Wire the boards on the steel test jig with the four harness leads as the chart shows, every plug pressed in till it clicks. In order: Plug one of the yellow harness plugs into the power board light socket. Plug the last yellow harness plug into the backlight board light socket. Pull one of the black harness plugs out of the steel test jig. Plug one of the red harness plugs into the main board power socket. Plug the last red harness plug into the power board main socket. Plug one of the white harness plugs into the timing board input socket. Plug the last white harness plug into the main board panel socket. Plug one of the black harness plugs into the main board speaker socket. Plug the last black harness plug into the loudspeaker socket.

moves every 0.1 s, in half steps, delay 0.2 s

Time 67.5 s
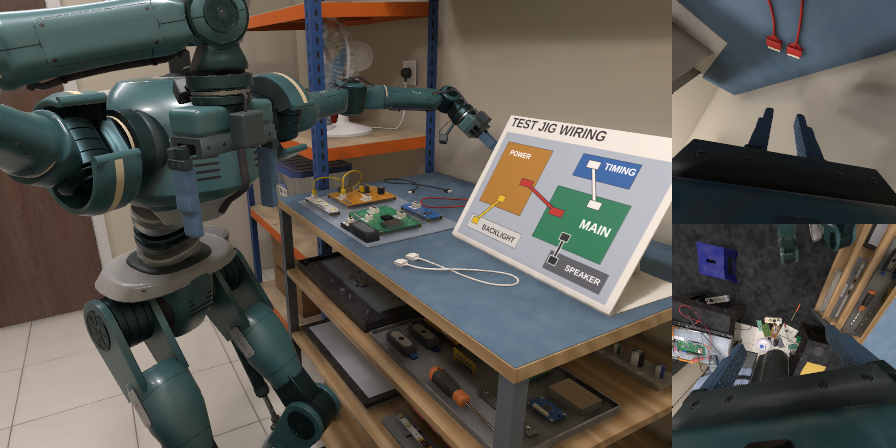C520 R467549385500600500557500582110e400507354 L612572584565558450549518585030e506534588

L507366461462476452500
L495370462463472460500
L485378461464470468500
L477394458467472480500
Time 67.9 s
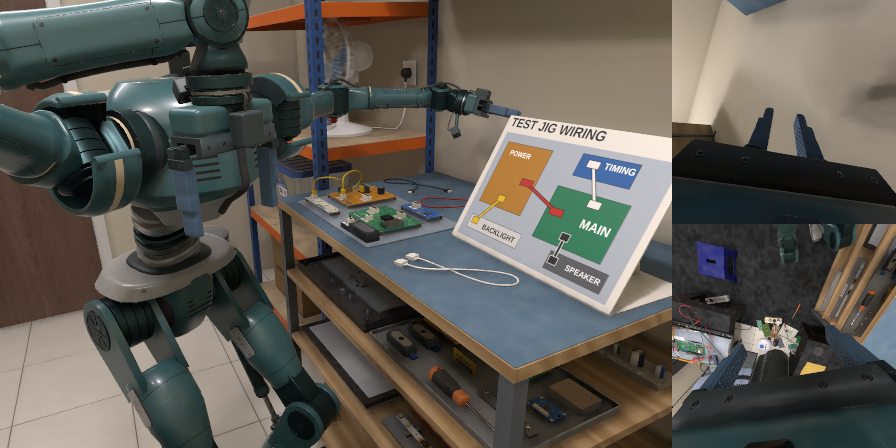C520 R467549385500600500557500582110e400507354 L617544575587513452544523587030e494536593

L472412455469474492500
L470438453474476503500
L468462449481480510500
L465484444486484520500
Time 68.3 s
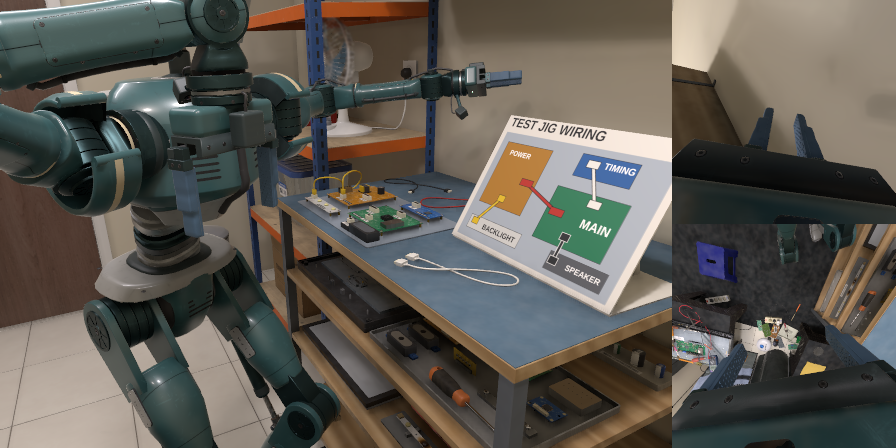C520 R467549385500600500557500582110e400507354 L612521566595490472530540587030e486535596

L462500438489488527500
L453518429494492537500
L444532422497494545500
L433542413502496552500
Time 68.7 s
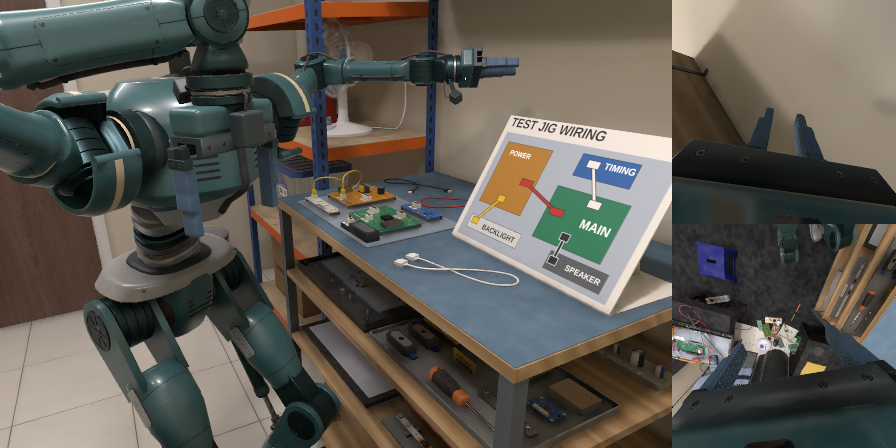C520 R467549385500600500557500582110e400507354 L604517554599501485512553584030e482516594

L429550412507498556500
L432548422508502551500e481372390
L440542437505502544500e488434433
L443538448505504540500e500484480
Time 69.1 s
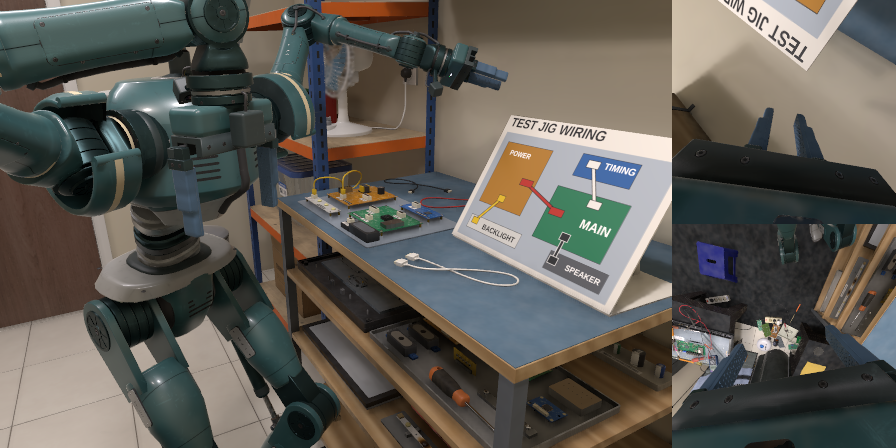C520 R467549385500600500557500582110e400507354 L590525537592537490489551585030e477485577

L431544446507506545500e516516516
L414550438510508553500e538536534
L406550439513512557500e557546535
L405548443513514559500e572550526
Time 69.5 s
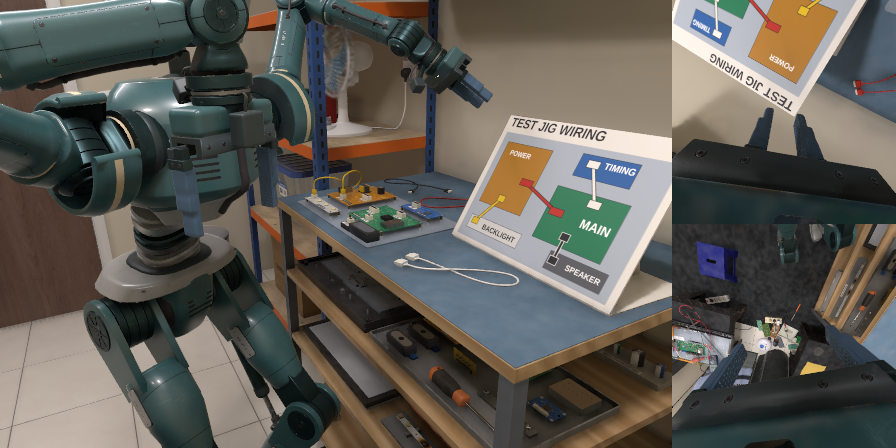C520 R467549385500600500557500582110e400507354 L576535524575566491476540588030e477478570

L401544449513516559500e571538508
L400538454513516559500e561512485
L404530459513516555500
L417526466512516549500
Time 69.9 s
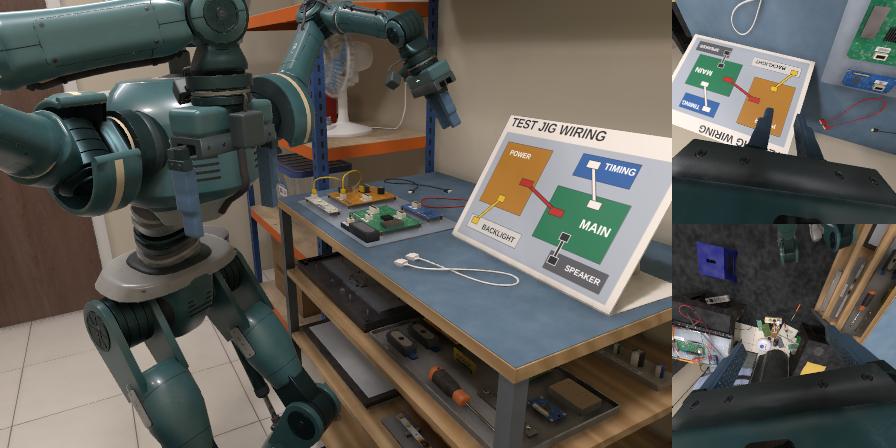C520 R467549385500600500557500582110e400507354 L555545511540591493473519594030e490486575

L439520477509512537500
L462512486503506526500
L481504492502502514500
hold
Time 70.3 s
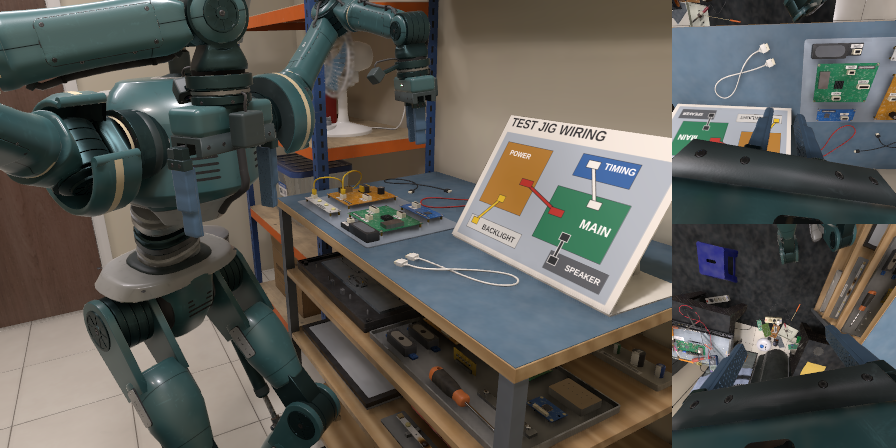C520 R467549385500600500557500582110e400507354 L537550504506600500481501598030e499484569

hold
hold
hold
hold
B500500501
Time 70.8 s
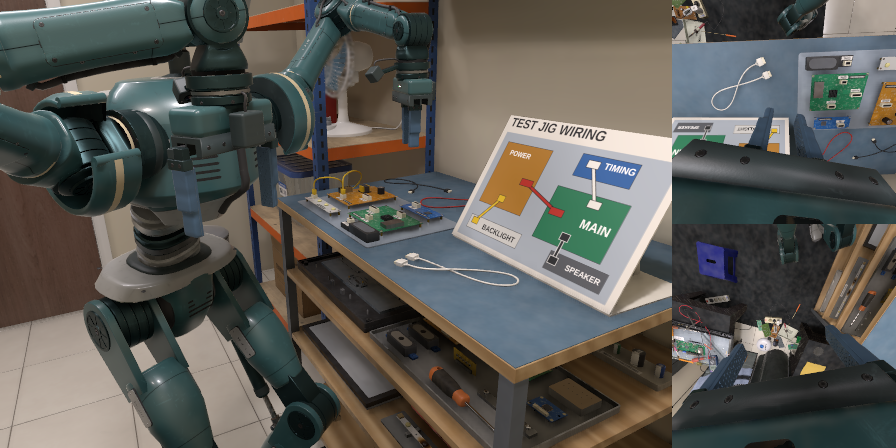C520 R467549385500600500557500582110e400507354 L535551503499600501482499598030e500484567

B500500505
B500499510
B500498515
B500498520
B500497526
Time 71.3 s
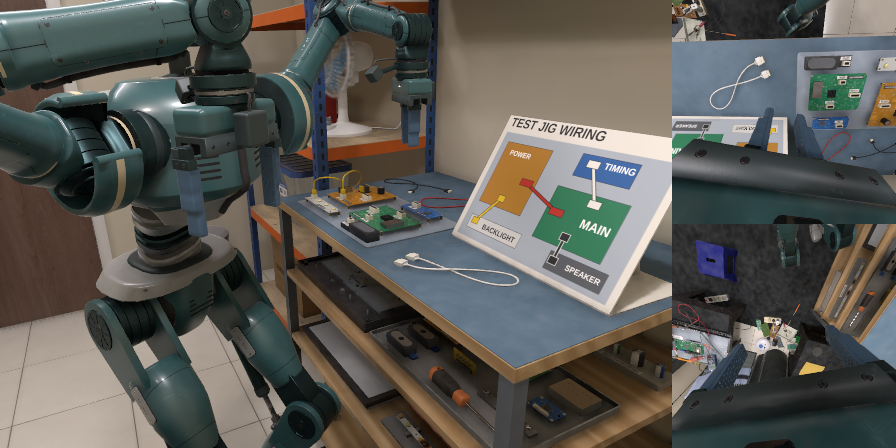C520 R469549386500600500556500583110e401507354 L535551504500600500480499598030e499484568

B500497531
B500496536
B500496541
B500495546
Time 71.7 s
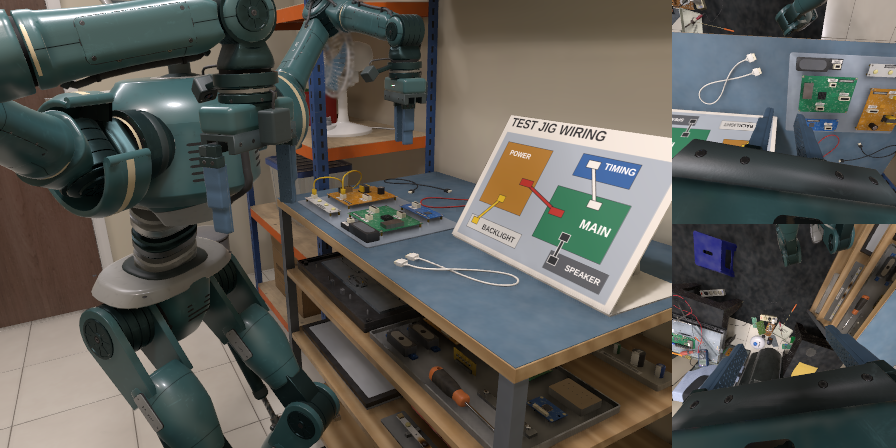C520 R475549388500600500549500587110e410507352 L532551511500600500473500596030e491484573

B501495550
B501495554
B500494558
B500493563
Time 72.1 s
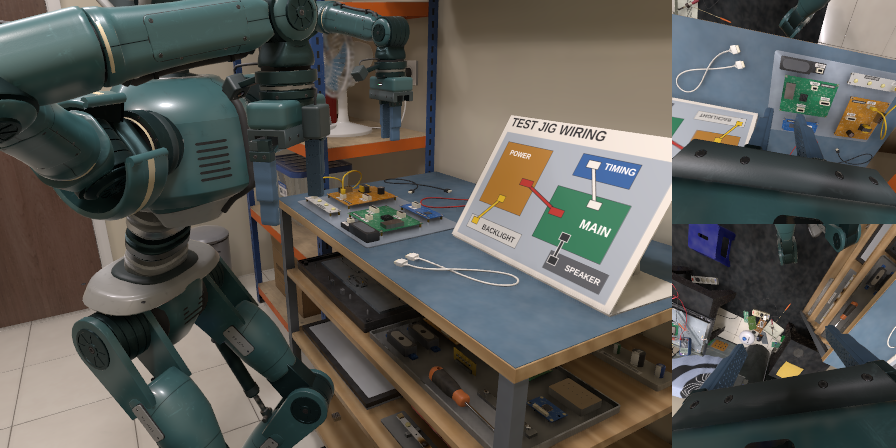C520 R486549394500600500537500593110e427507349 L525551524500600500460500592030e477484579

B500493566
B501493569
B501493572
B501492575
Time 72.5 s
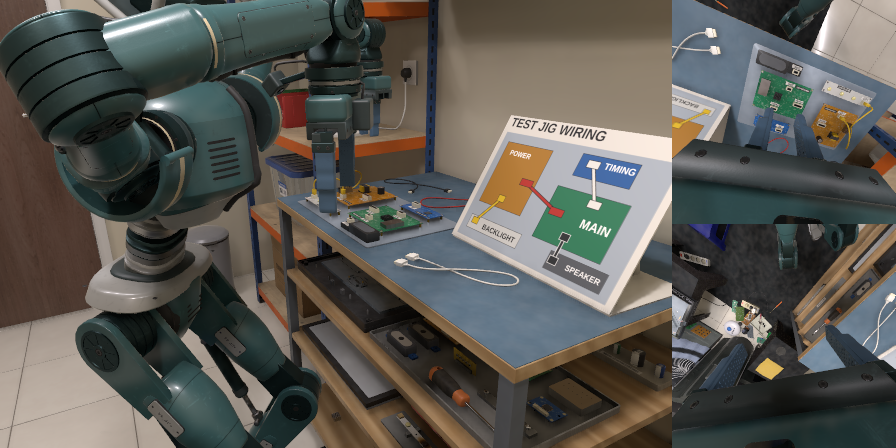C520 R500549405500600500519500598110e450507350 L514551540500600500444500583030e456484585

B500492578
B500492580
B501492582
B501492583
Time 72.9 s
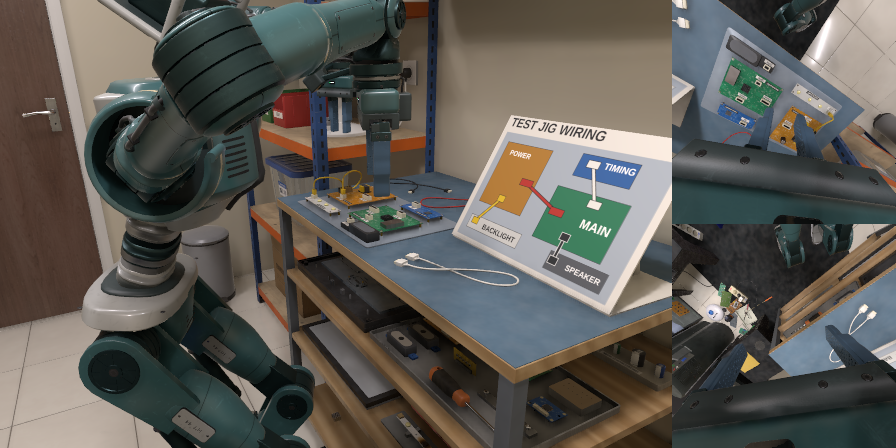C520 R513549421500600500496500600110e478507356 L497551556499600500426500568030e430484587

B501491584
B501491586
B501491586
B501492586
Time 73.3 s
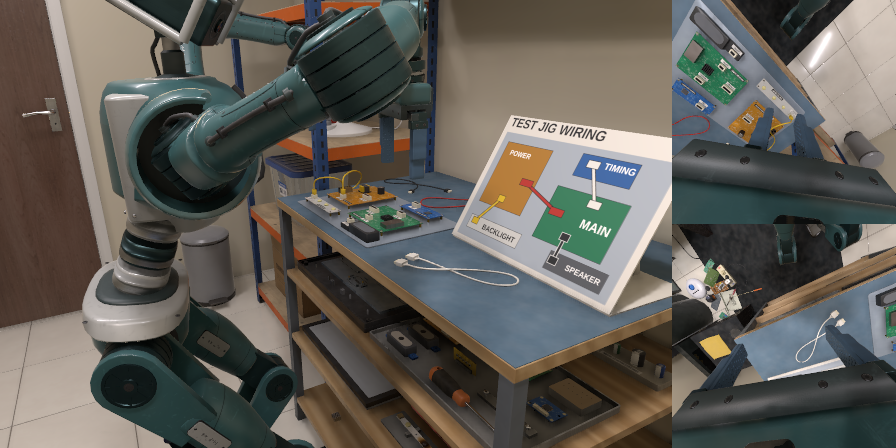C520 R524549442500600500471500596110e505507370 L474551568500600500412500547030e402484582

B500492586
B500491586
B501491584
B501491583
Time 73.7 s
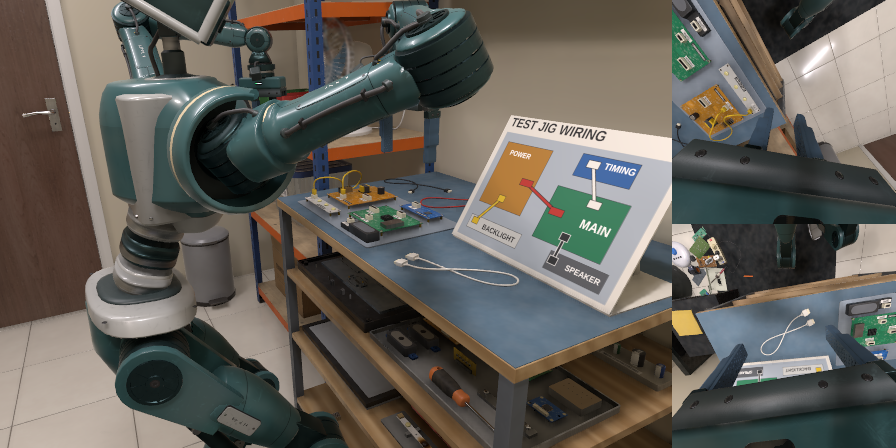C520 R528549466500600500447500585110e529507392 L448551575500600500403500523030e374484569

B501492582
B501492580
B501492578
B500492575
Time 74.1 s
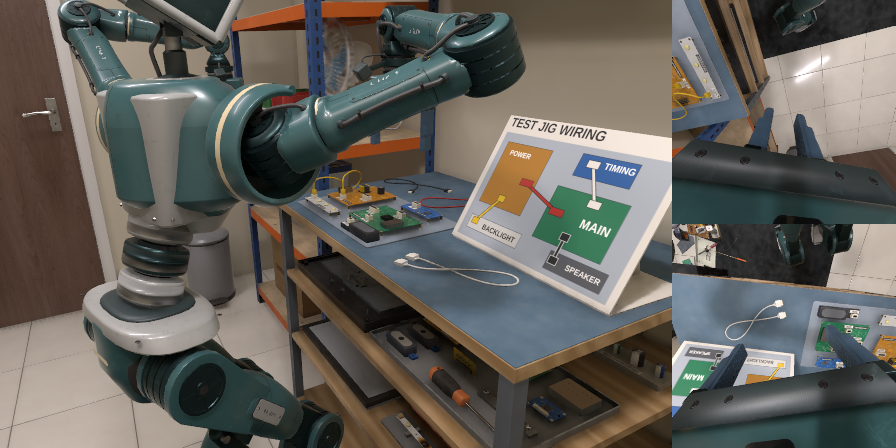C520 R527549489500600500428500569110e547507418 L422551574500600500400500497030e352484550

B500493572
B500493570
B501493567
B501494562
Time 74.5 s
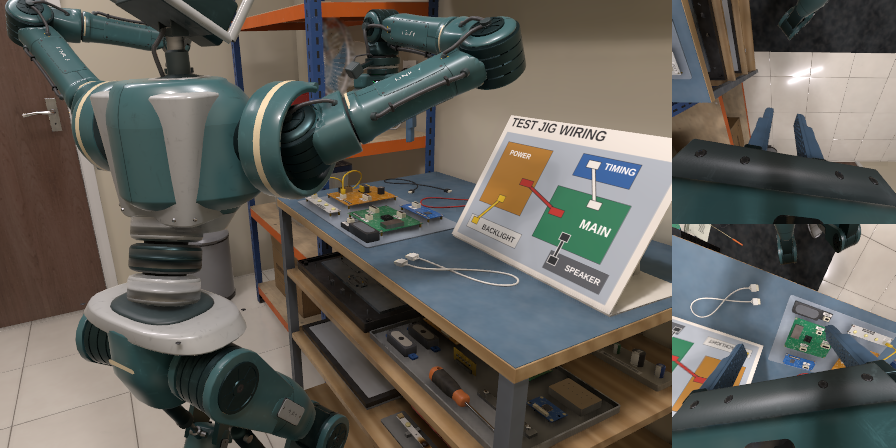C520 R521549509500600500414500551110e556507444 L399551568500600500403500475030e336484529

B500494558
B500495554
B500495550
B500495546
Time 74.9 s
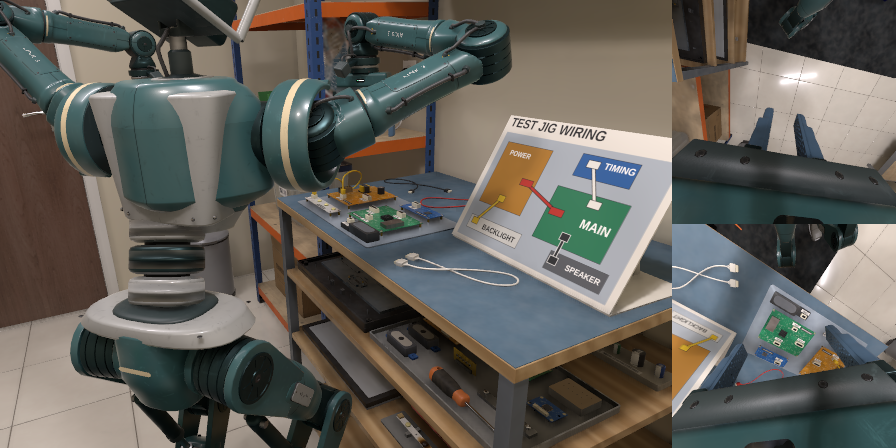C520 R512549525500600500406500533110e559507468 L381551559500600500410500457030e327484509

B500496541
B500496536
B500497531
B500497526
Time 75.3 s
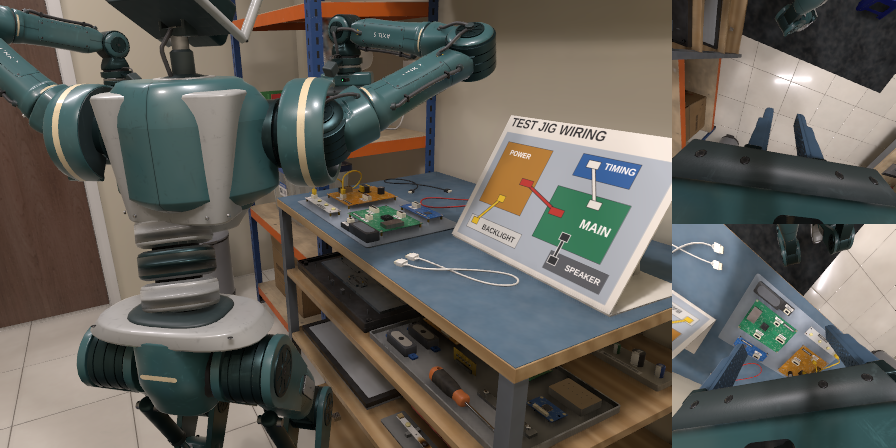C520 R504549535500600500402500519110e559507485 L369551551500600500417500444030e323484493

B501498520
B500498515
B500499510
hold
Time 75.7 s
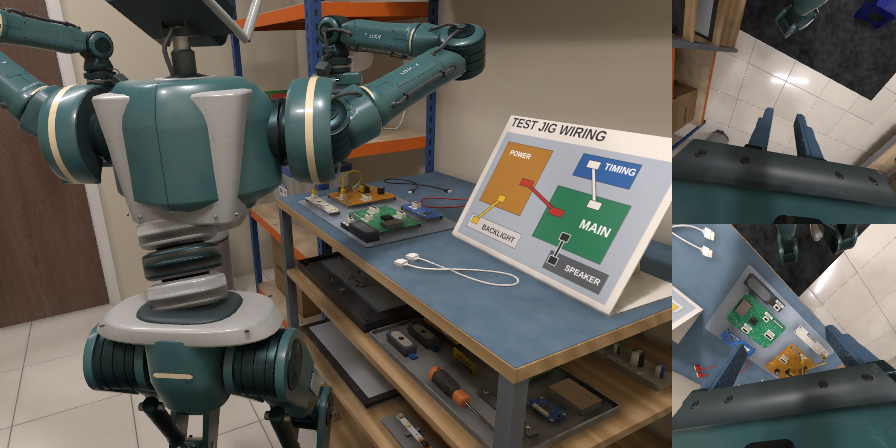C520 R498549540500600500401500511110e557507495 L363551545500600500422500438030e322484484

hold
hold
hold
R506504503504506502495
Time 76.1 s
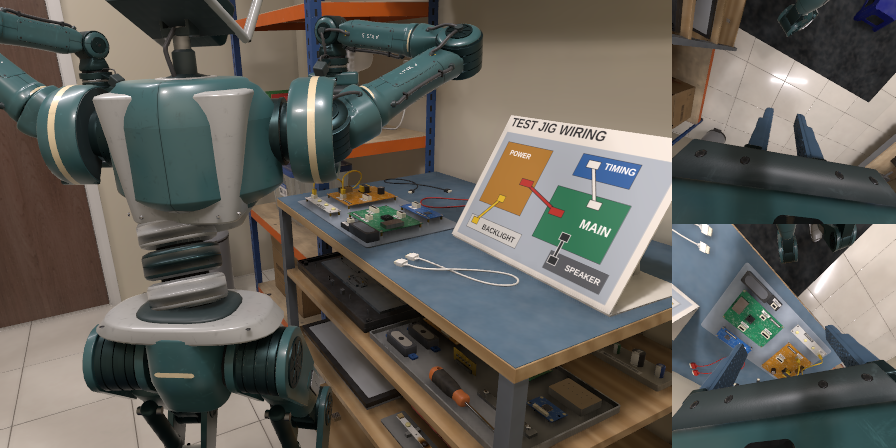C520 R497549542500600500400500510110e557507497 L362551544500600499423500436030e322484482

R515510510510514501489
R530516517520524502500
R541522523527534505494
R554528530533544508500
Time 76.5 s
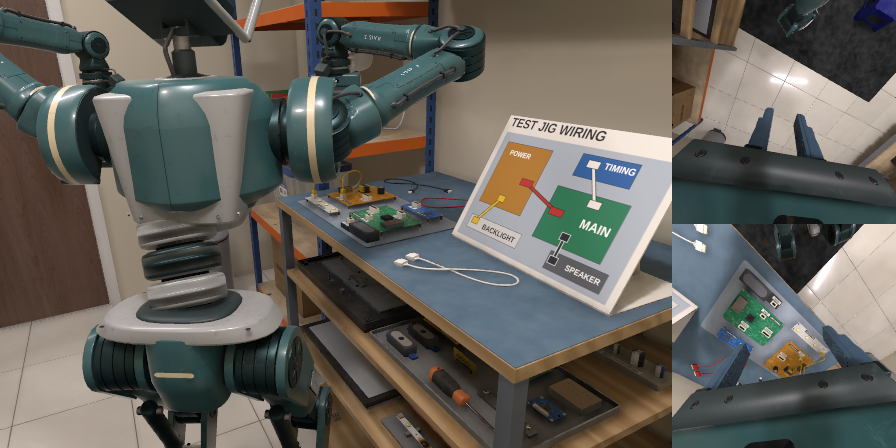C520 R499550543500600504401499515099e558508496 L362551544500600499423499436030e322484482

R565532535537552508493
R569534536537556510500
R571532536534558512493
R573530536532558514500
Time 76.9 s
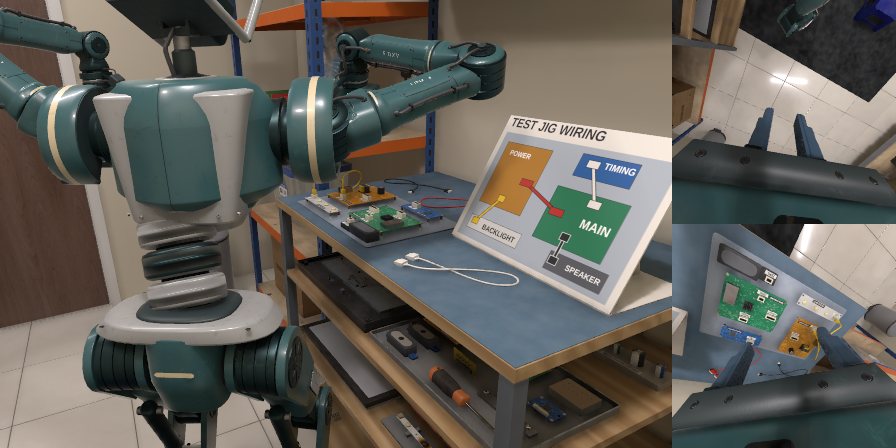C520 R510556549500596527411488543086e565517485 L362551544500600499423500436030e322484482

R575530533530558515493
R576530533528560517500
R576530533528560517493
R576528531526560517500
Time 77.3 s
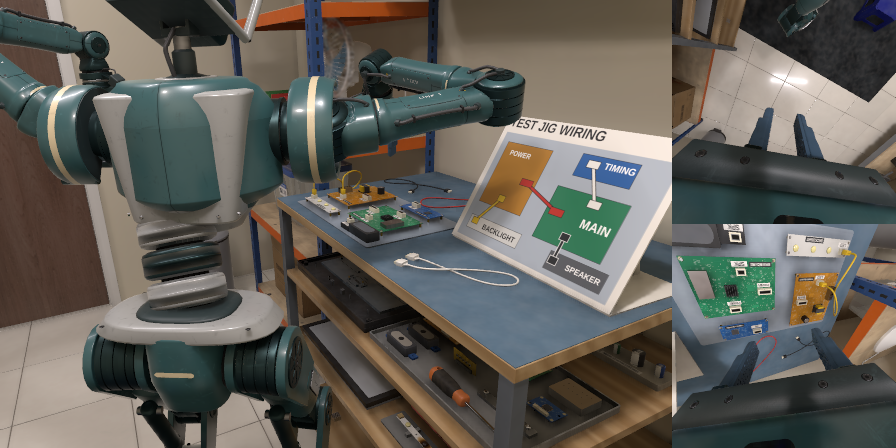C520 R526563556508587548439466572072e570528473 L362551544500600499423500436030e322484482

R574526529524562517493
R572524528524562515500
R572524526524562515494
R569524524526562515500
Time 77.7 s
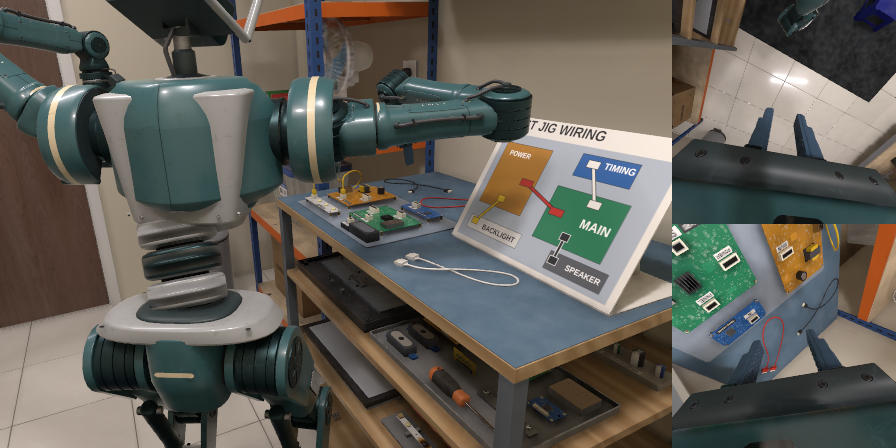C520 R543569563522579558481445582058e571533468 L362551544500600499423500436030e322484482

R567522522528560515494
R563518521528560515500e496492521
R561518521530560515500e497488527
R557516519532560514500
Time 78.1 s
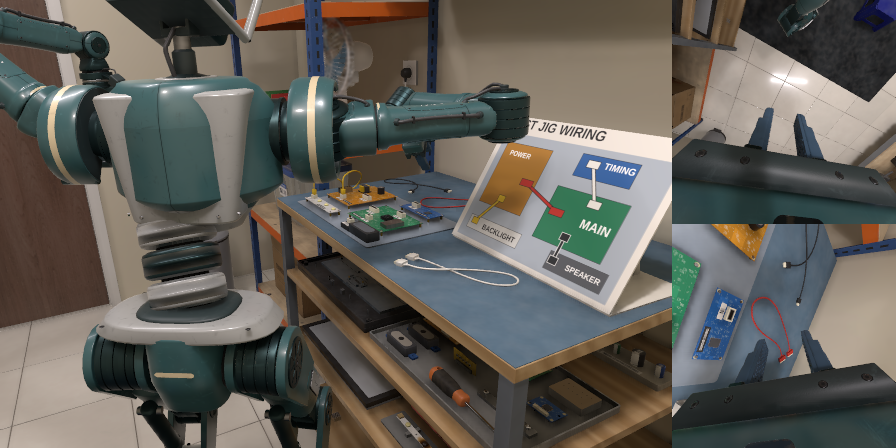C520 R558574568540571558524431568046e571534469 L362551544500600499423500436030e322484482

R554518516532558514500
R552516514534558512500
R550516514536558512497
R544514513536556512500
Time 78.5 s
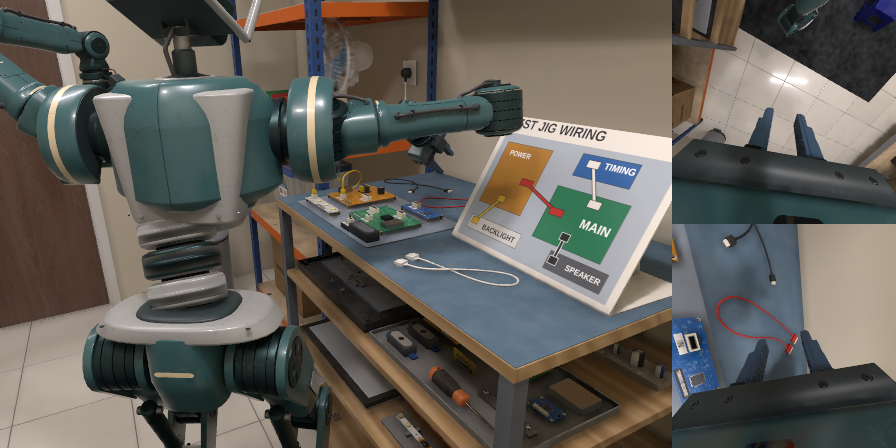C520 R571578572558564551555423533046e570532476 L362551544500600499423499436030e322484482

R541514509538556512500
R539516507538556512500
R537516508538556512500e485502546
R533516508538556512500e483498546
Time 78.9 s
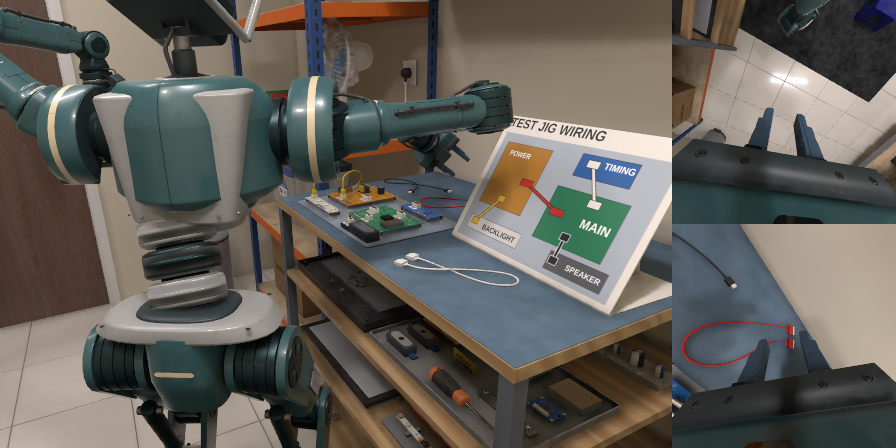C520 R581581575572557540566426486043e568532485 L362551544500600499423500436030e322484482

R531514504539556509500
R529516503537556510500
R527516503538556512500
R522516501536556512500
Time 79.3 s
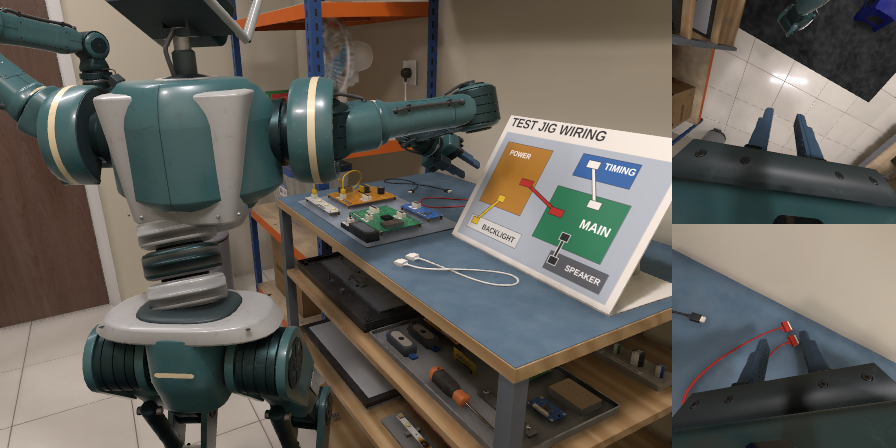C520 R589585576581554523555442440043e564533495 L362551544500600499423500436030e322484482

R518516502535556510500
R516518500533558510500
R516518498531558510500
R514518498531558510500
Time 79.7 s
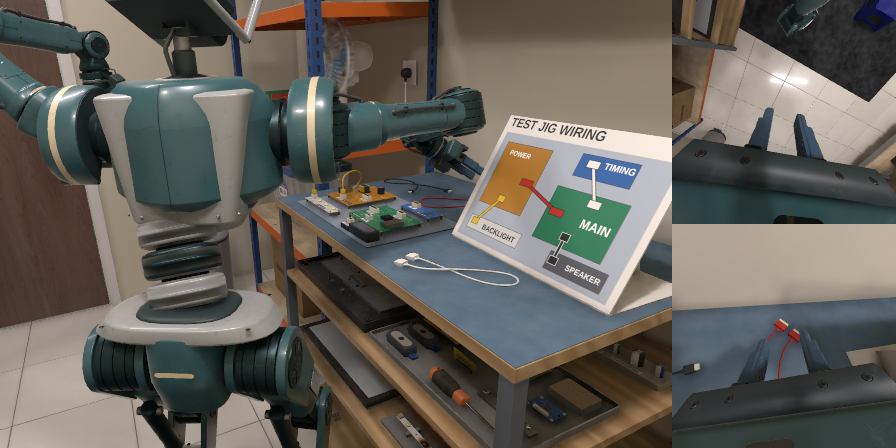C520 R594588577582557503526467409043e560536504 L362551544500600499423500436030e322484482

R512518499529558511500
R508516499523552509500
R504514500519546508500
R504510500515532506500
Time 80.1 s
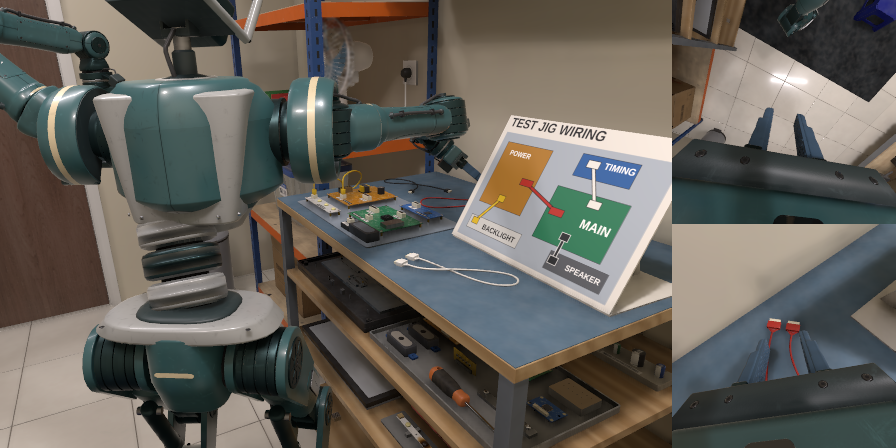C520 R597592576574565482485490402043e554540513 L362551544500600499423500436030e322484482

R502506500508520503500
R502502500504510502500
hold
hold
